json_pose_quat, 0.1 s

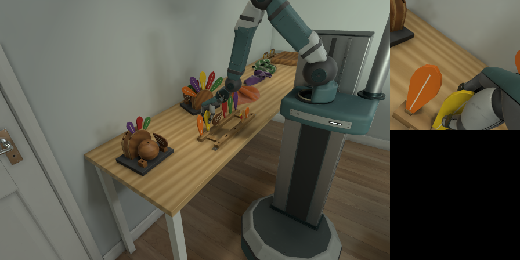R 187 -438 83, 17 -1 -99, 1 -100 1, 2, tips 15 38 124, 23 55 125, 7 55 125. Base. Camera 1000 197 653, -64 -57 -52, -63 77 -7
{"arm": {"position": [0.187, -0.438, 0.083], "rotation": [0.005, 0.996, 0.005, 0.086], "gripper": 0.002, "thumb": [0.015, 0.038, 0.124], "index": [0.023, 0.055, 0.125], "middle": [0.007, 0.055, 0.125]}, "base": [0.000, 0.000, 0.000]}

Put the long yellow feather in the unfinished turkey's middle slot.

{"arm": {"position": [0.188, -0.445, 0.109], "rotation": [0.006, 0.996, 0.005, 0.086], "gripper": 0.000, "thumb": [0.016, 0.048, 0.121], "index": [0.023, 0.051, 0.124], "middle": [0.006, 0.052, 0.123]}}
